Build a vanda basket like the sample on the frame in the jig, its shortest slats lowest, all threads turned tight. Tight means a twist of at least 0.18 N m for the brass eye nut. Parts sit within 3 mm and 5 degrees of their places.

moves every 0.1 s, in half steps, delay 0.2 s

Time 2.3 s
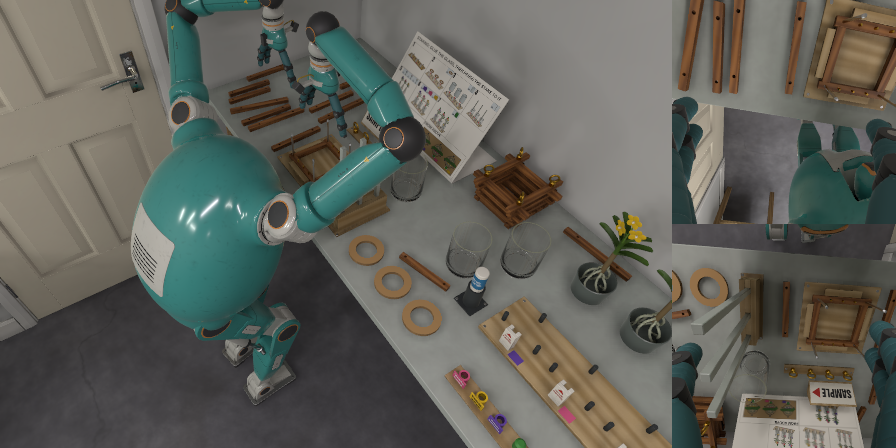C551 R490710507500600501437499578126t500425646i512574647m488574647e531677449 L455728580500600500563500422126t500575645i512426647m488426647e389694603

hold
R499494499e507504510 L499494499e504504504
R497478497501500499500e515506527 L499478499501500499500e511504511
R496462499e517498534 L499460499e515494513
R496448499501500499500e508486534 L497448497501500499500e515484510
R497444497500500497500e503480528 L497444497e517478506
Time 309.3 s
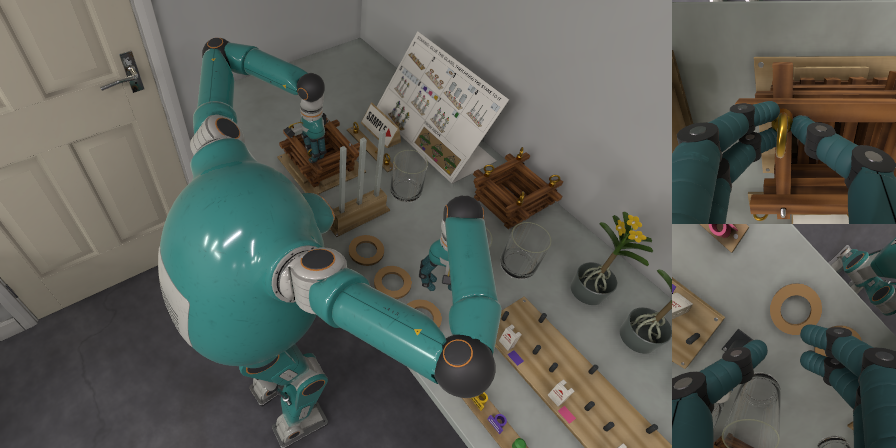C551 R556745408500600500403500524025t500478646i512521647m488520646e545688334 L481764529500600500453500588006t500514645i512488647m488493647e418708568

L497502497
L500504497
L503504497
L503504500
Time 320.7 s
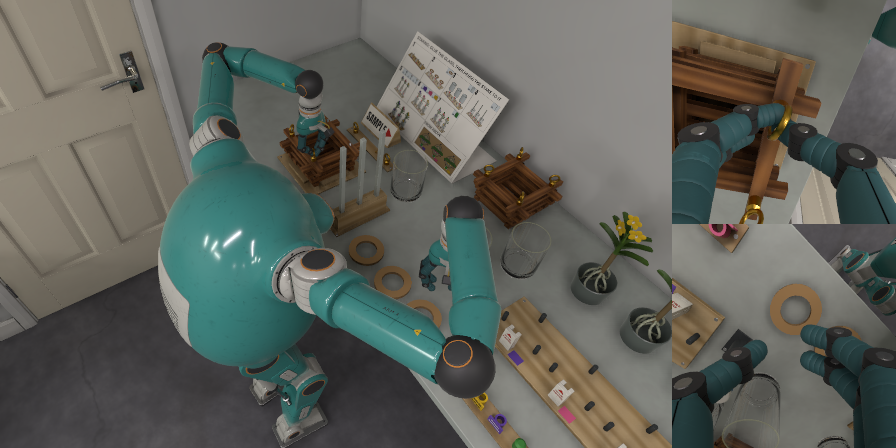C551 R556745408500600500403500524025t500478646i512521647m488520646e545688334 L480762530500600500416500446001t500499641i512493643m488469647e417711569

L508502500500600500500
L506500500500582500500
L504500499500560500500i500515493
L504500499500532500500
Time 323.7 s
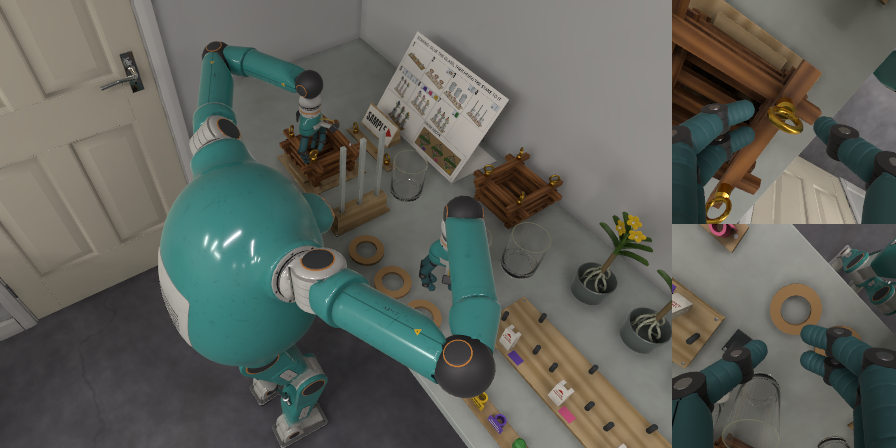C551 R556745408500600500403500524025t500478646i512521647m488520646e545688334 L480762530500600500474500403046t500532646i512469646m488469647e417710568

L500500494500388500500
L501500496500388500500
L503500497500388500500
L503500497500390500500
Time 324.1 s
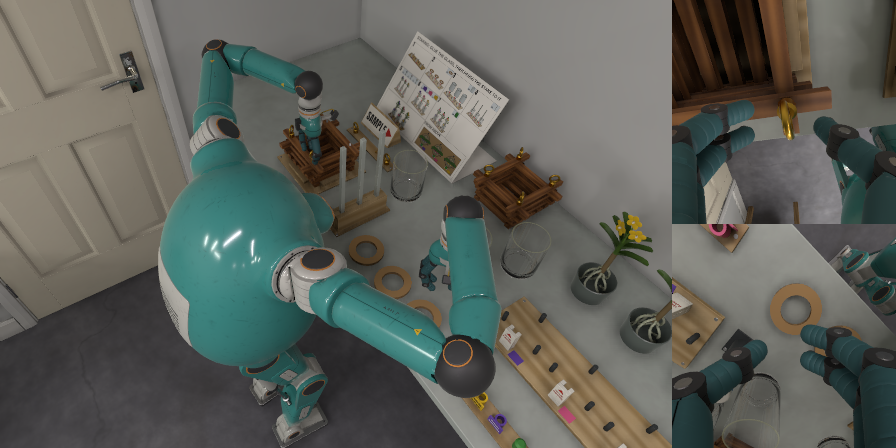C551 R556745408500600500403500524025t500478646i512521647m488520646e545688334 L480762528500600500554500416046t500532646i512469646m488469647e417709568

L503500497500390500500
L504500499500390500500e506492500
L504500499500388500500
L504500499500388500500
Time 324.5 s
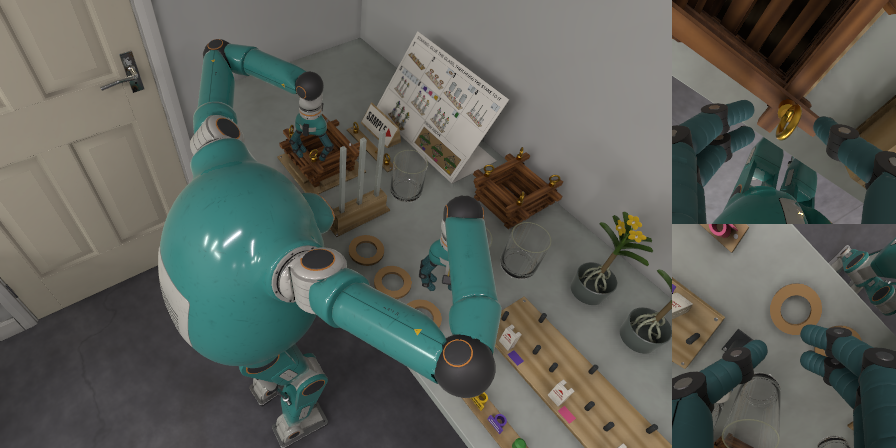C551 R556745408500600500403500524025t500478646i512521647m488520646e545688334 L481762528500600500598500483046t500532646i512469646m488469647e418708569

L504500501500390500500
L504500501500390500500
L503500503500388500500
L503500503500388500500
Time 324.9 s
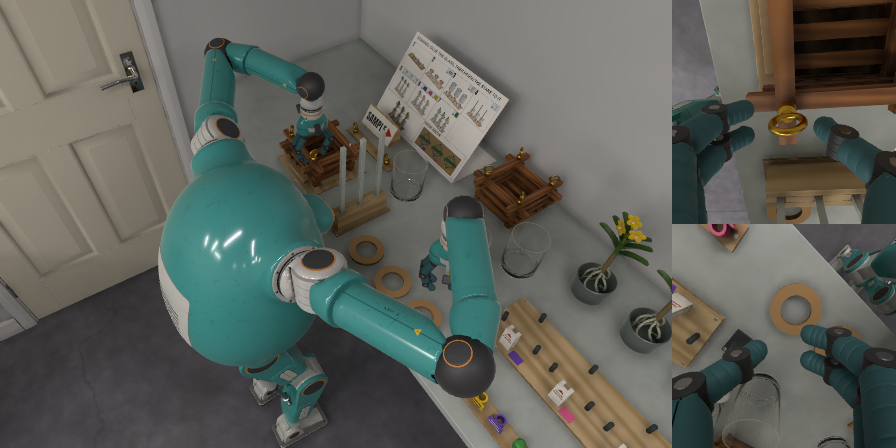C551 R556745408500600500403500524025t500478646i512521647m488520646e545688334 L482762528500600500579500561046t500532646i512469646m488469647e419708569

L503500503500390500500e501490499
L501500504500394500500
L500500506500412500500
L500500503499436501500
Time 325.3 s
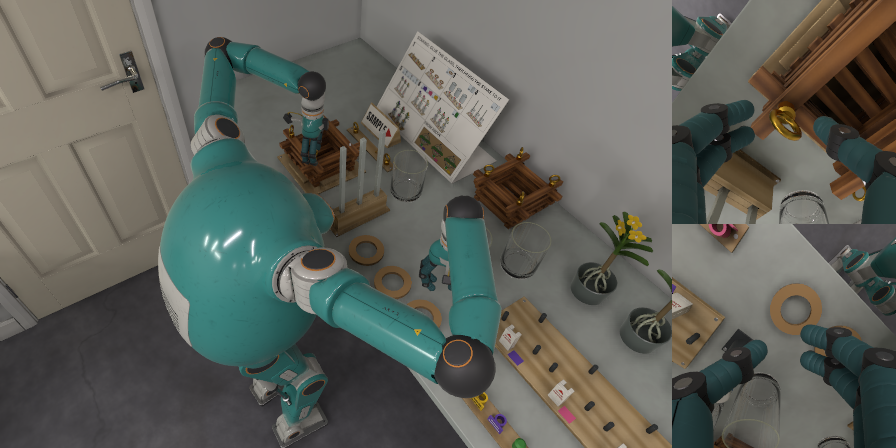C551 R556745408500600500403500524025t500478646i512521647m488520646e545688334 L482762529500600500508500600046t500532646i512469646m488469647e419706568

L500500500499466501500
hold
hold
Lt500490500i500510500
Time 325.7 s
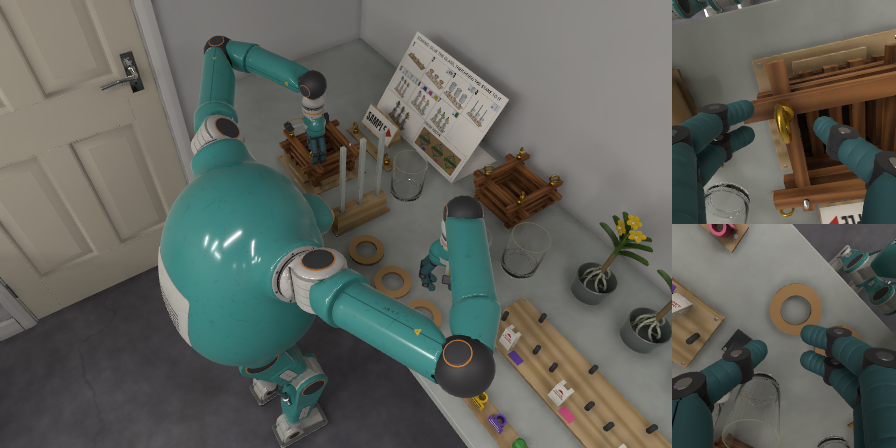C551 R556745408500600500403500524025t500478646i512521647m488520646e545688334 L482762529500600500469500595046t500532646i512469646m488469647e419706568

Lt500483499i500513499
Lt500481498i500516497
Lt500481496i500516496
Lt500481495i500515496
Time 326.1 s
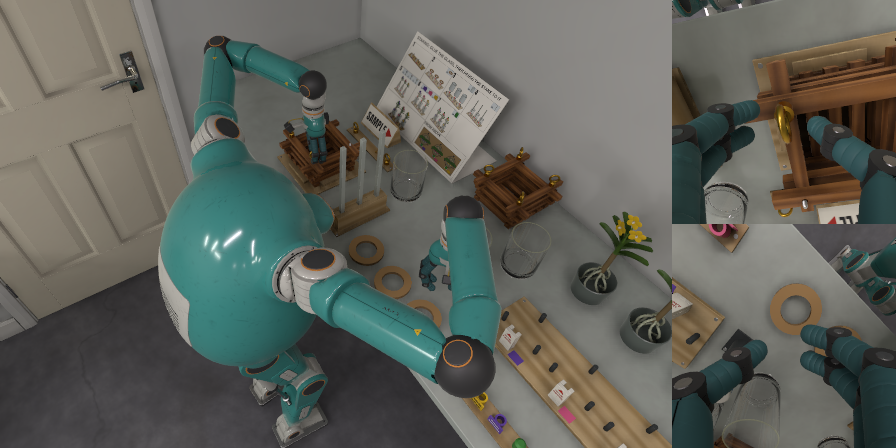C551 R556745408500600500403500524025t500478646i512521647m488520646e545688334 L482762529500600500469500595030t500521645i512478646m488469647e419706568

Lt500485495i500514496
Lt500482493i500514495
Lt500482493i500514494
Lt500483492i500515492
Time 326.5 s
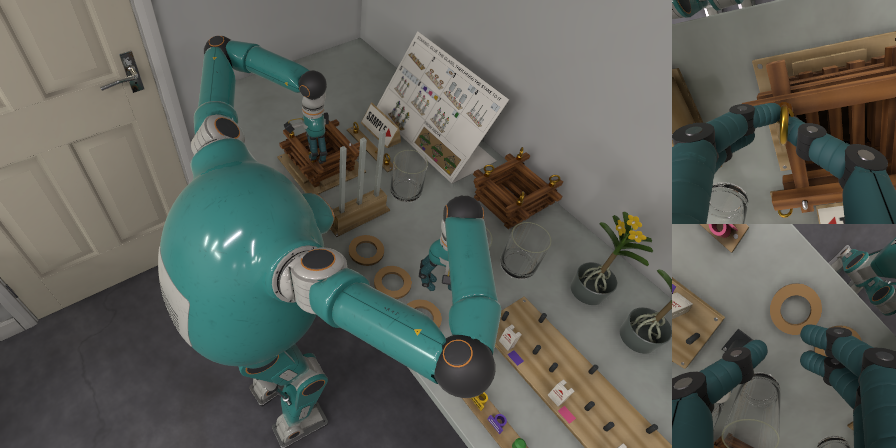C551 R556745408500600500403500524025t500478646i512521647m488520646e545688334 L482762529500600500469500595006t500503642i512493643m488469647e419706568

Lt500482491
L501500496500500500500t500483490
Lt500484489i500516492
L500500494500504500500
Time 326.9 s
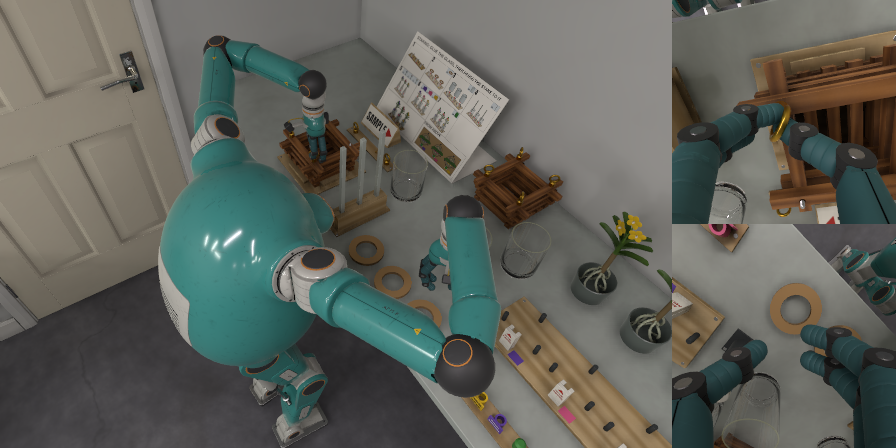C551 R556745408500600500403500524025t500478646i512521647m488520646e545688334 L482762530500600500469500595002t500500643i512493643m488469647e419706568

L500500494500524500500
L500500492500548500500
L499500490499576501500
L497500491499600501500
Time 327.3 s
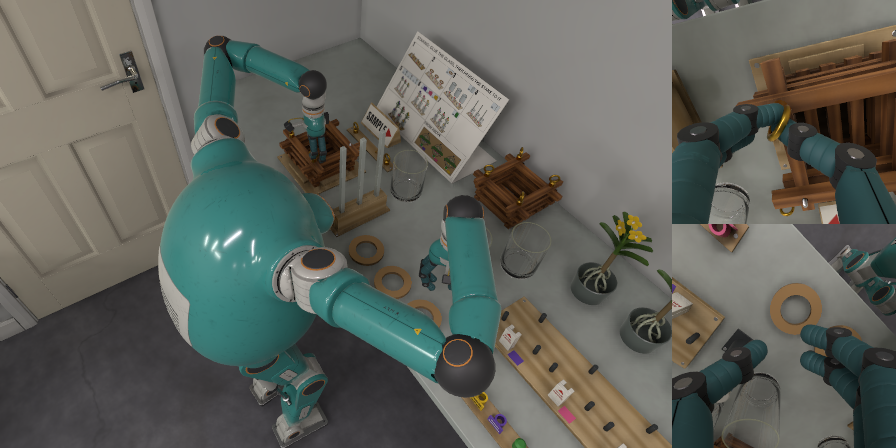C551 R557745408500600500403500524025t500478646i512521647m488520646e545688334 L483762530500600501481499598001t500499642i512493643m488469647e419706569

L497500491497610500500
L496500490497612500500e499498499
L494500491500612500500
L492500494500612500500
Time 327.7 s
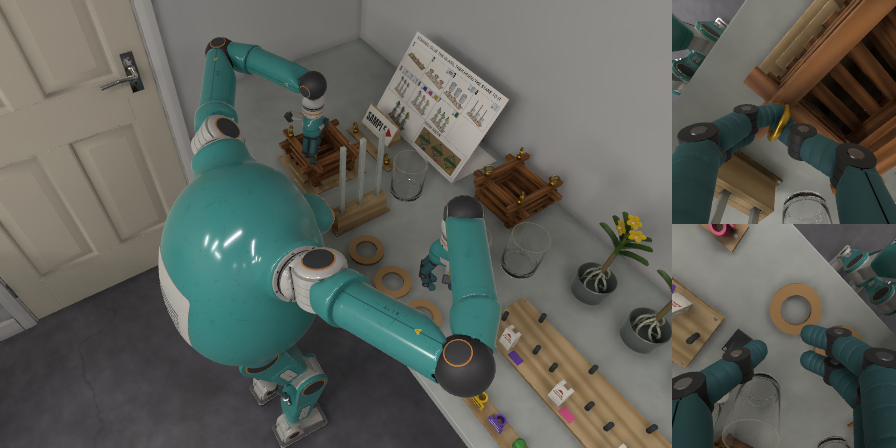C551 R557745408500600500403500524025t500478646i512521647m488520646e545688334 L483762529500600500550500586001t500499642i512493643m488469647e420707569

L492500497499612501500
L492500500500612500500
L490500501500612500500
L489500503501612501500
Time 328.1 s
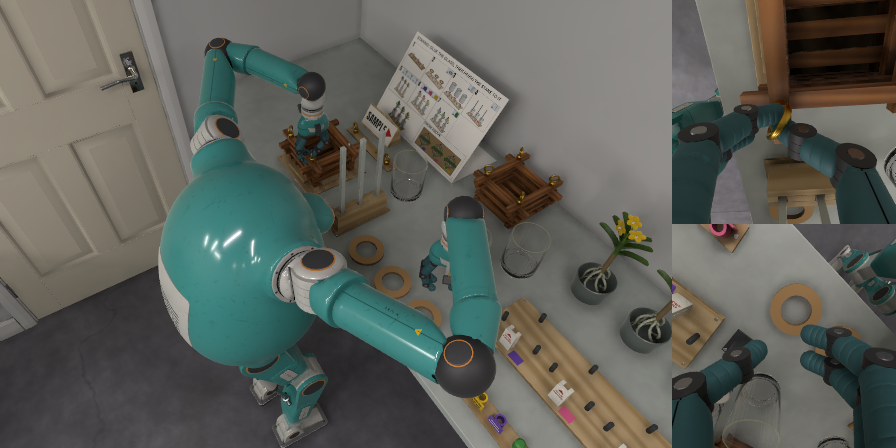C551 R557746408500600500403500524025t500478646i512521647m488520646e545688334 L482762528500600500598500522001t500499642i512493643m488469647e419708568

L490500504501612501500
L491502506500612500500
L493502507500612500500e490494499
L494502508501610501500
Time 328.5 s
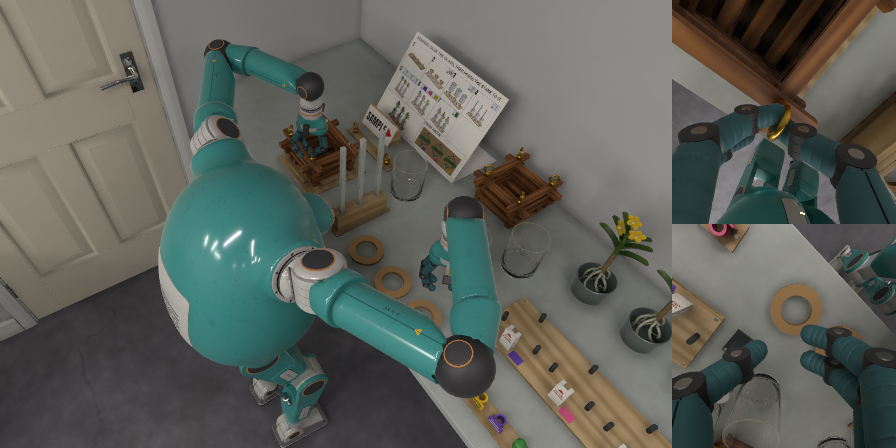C551 R557745408500600500403500524025t500478646i512521647m488520646e545688334 L481762528500600500582500442001t500499642i512494643m488469647e418709568

L496502510501610501500
L497502511500612500500
L498502513500612500500
L501500513500610500500
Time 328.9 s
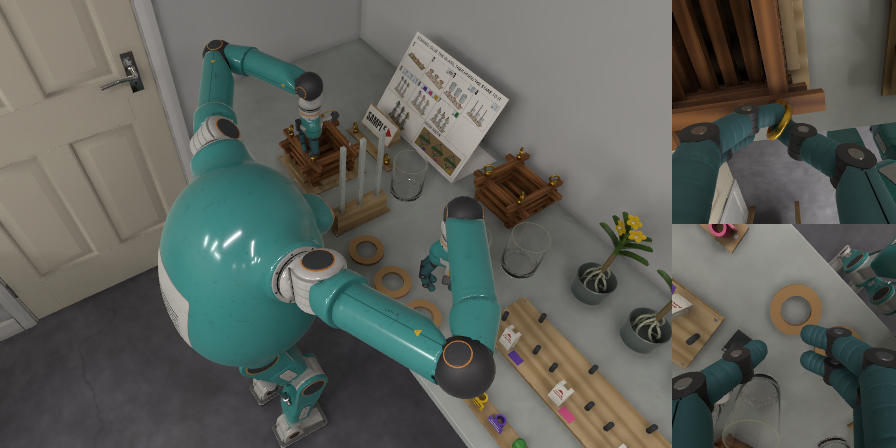C551 R556745408500600500403500524025t500478646i512521647m488520646e545688334 L480762528500600500513500401001t500499642i512494643m488469647e417709568

L506500511500610500500
L504502510500612500500
L506502509500612500500
L507500507501612499500e506504500
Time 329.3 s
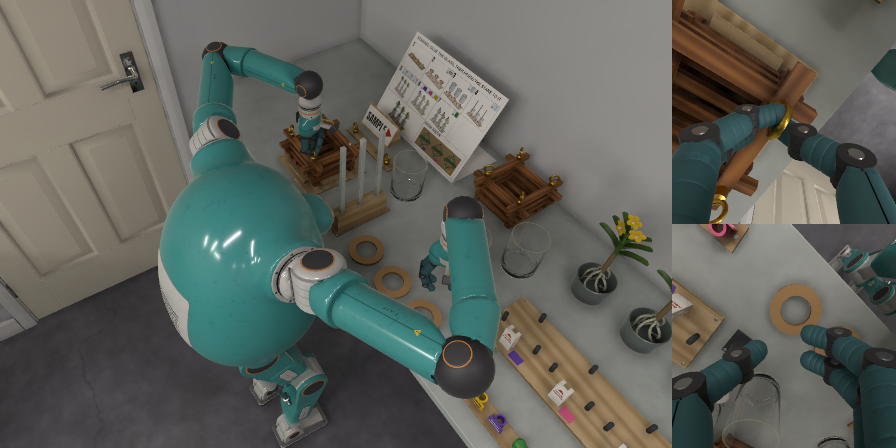C551 R556745408500600500403500524025t500478646i512521647m488520646e545688334 L480762529500600500436499423001t500499642i512494643m488469647e417711569

L508500506501610499500e506502500
L508500503500606500500e507506501
L508500500500588500500
L507500499499566499500
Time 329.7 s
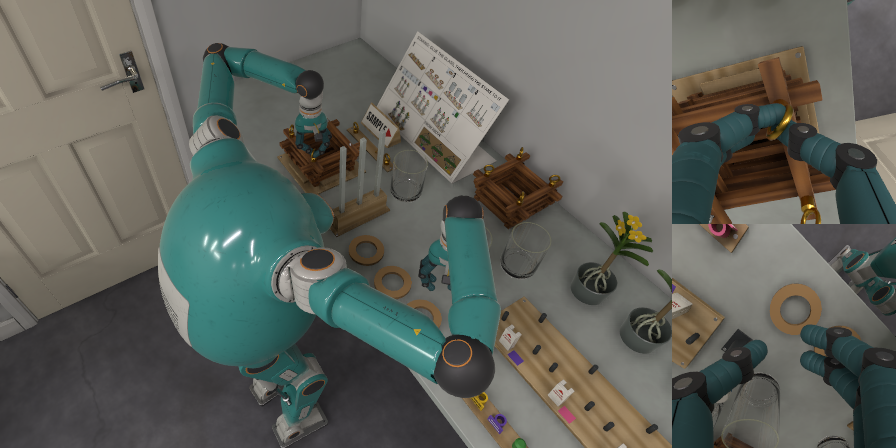C551 R556745408501600500403501524025t500478646i512521647m488520646e545688334 L481762530500600500400500494001t500499642i512494643m488469647e418712569

L504500499499536499500
L504500499
L504500499500502500500
hold
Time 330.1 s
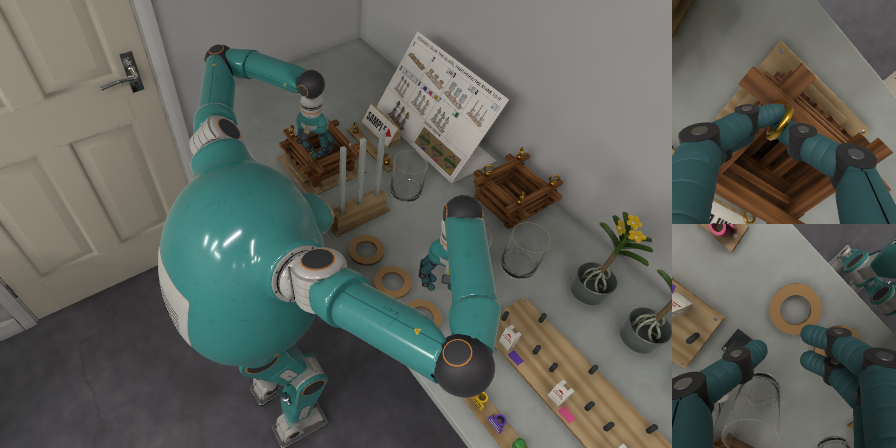C551 R556745408500600500403501524025t500478646i512521647m488520646e545688334 L481762530500600500406500533001t500499642i512494643m488469647e418713569

Lt500503500i500491504
Lt500515503i500485504
Lt500515502
Lt500515501i500487501
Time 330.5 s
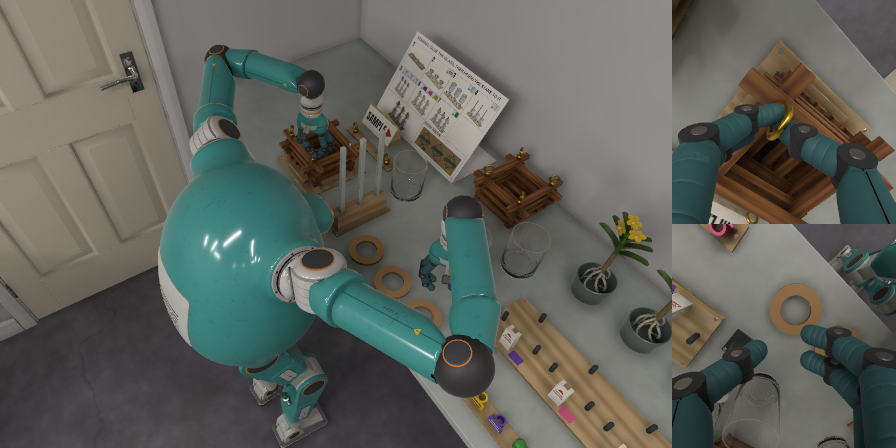C551 R556745408500600500403500524025t500478646i512521647m488520646e545688334 L482762530500600500406500534008t500504642i512488645m488469647e419713569

Lt500517501i500487500
Lt500518501i500489500
Lt500514501
hold
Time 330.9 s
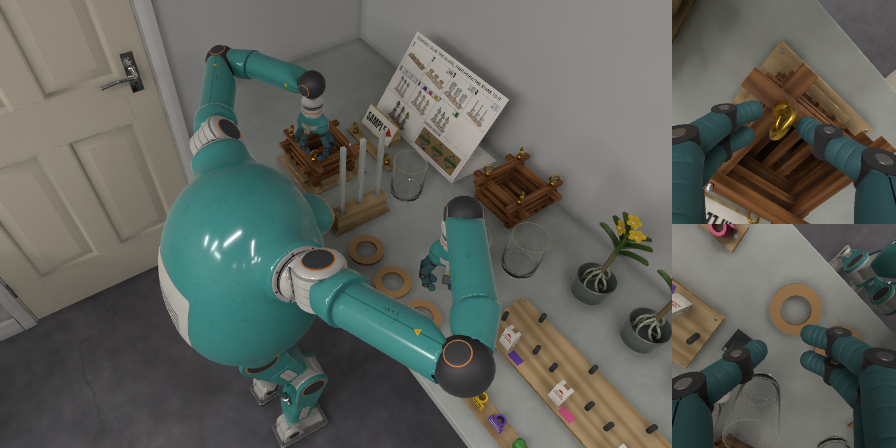C551 R556745408500600500403500524025t500478646i512521647m488520646e545688334 L482762530500600500406500534037t500525645i512472646m488469647e419713569

Lt500503501
hold
hold
L500500500500478500500
L500500500500450500500
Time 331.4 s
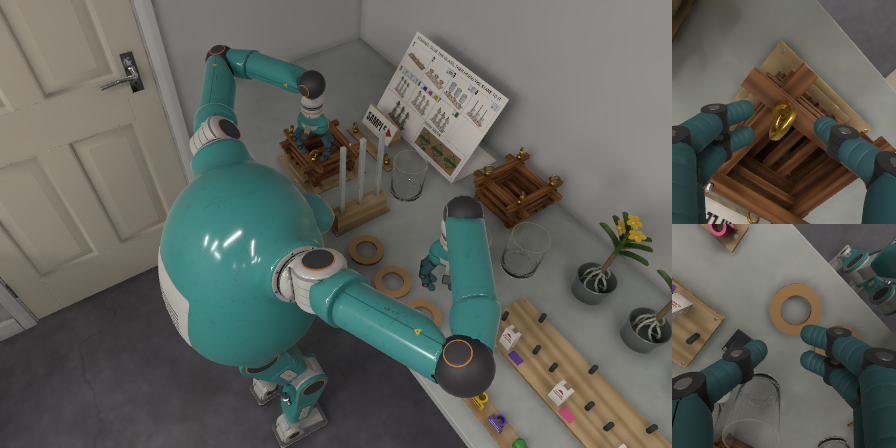C551 R556745408500600500403500524025t500478646i512521647m488520646e545688334 L482762530500600500406500534047t500533646i512469646m488469647e419713569

L497500500500422500500
L496500501501402501500
L496500501501392501500
L497500500500390500500
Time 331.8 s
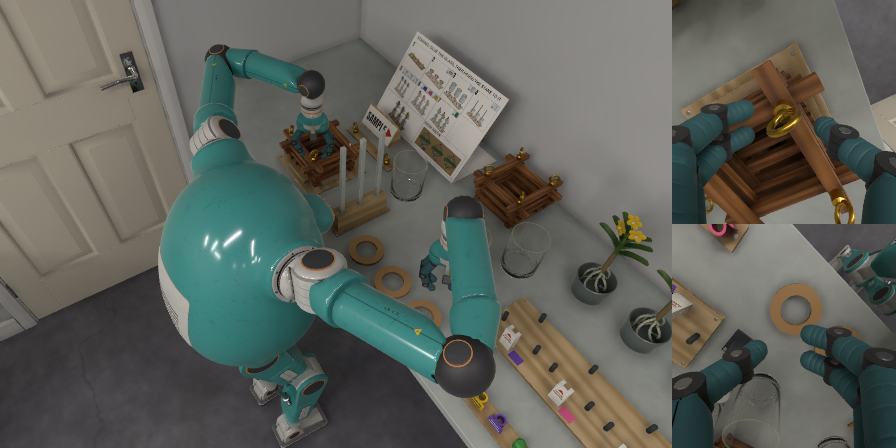C551 R556745408500600500403500524025t500478646i512521647m488520646e545688334 L481762530500600500402500481047t500533646i512469646m488469647e418713569

L497500497500390500500e492486500
L497500497500390500500
L497500497501390499500
L496500496500390500500
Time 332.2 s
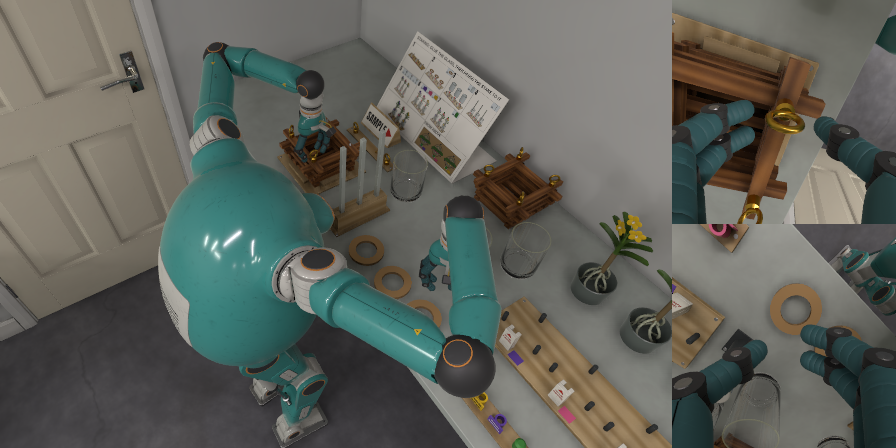C551 R556745408500600500403501524025t500478646i512521647m488520646e545688334 L481762530500600500448500415047t500533646i512469646m488469647e417710569

L499500496500390500500
L501500496501390501500
L501500496501390501500
L501500496500388500500e504490499
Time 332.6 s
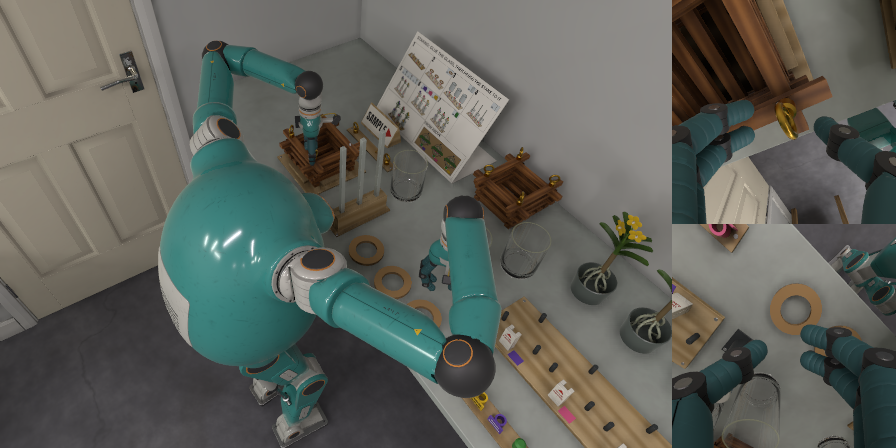C551 R556745408500600500403500524025t500478646i512521647m488520646e545688334 L480762529500600500527500404047t500533646i512469646m488469647e418710569

L501500496500388500500
L503498497500390500500
L503500497500390500500
L504500499500390500500
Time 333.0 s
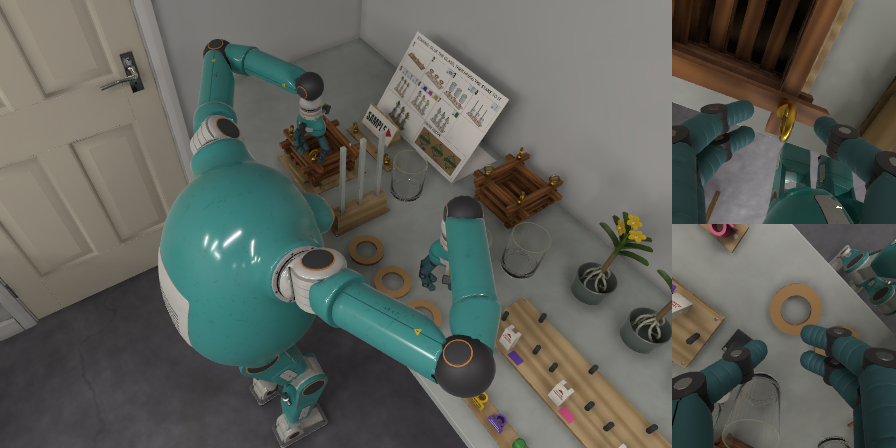C551 R556745408500600500403500524025t500478646i512521647m488520646e545688334 L481762528500600500589500455047t500533646i512469646m488469647e418709569

L504500499500390500500
L504500499500390500500
L504500501501390501500
L504500501501388501500e506492500
